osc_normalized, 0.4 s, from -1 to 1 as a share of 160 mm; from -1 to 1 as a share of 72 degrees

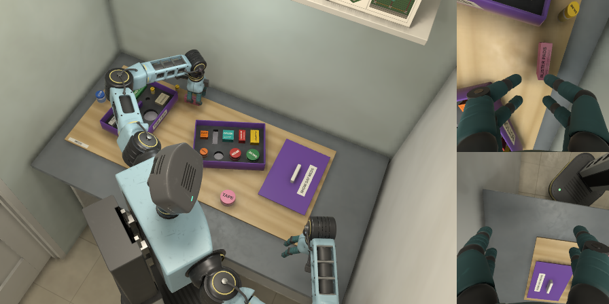R 382 -237 200, 0 0 -100, -69 72 0, 112, tips 19 -66 131, 19 66 131, -19 66 131, -19 -66 131. L 419 543 88, 4 3 -100, 71 70 5, 31, tips 19 23 130, 19 -24 130, -19 -23 131, -19 23 131. Base. Camera -90 -475 1555, 28 43 -86, 86 -50 3

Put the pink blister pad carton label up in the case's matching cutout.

[0.000, 0.002, 0.000, 0.000, 0.000, 0.000, -1.00, 0.000, 0.000, 0.000, 0.000, 0.000, 0.000, 0.000, 0.000, 0.000, 0.000, 0.000, 0.000, -0.010, 0.094, -0.099, 0.001, -0.001, -0.009, 0.44, 0.000, 0.003, 0.004, 0.000, 0.002, 0.004, 0.000, -0.003, 0.004, 0.000, 0.006, -0.002, 0.000, 0.000, 0.000]
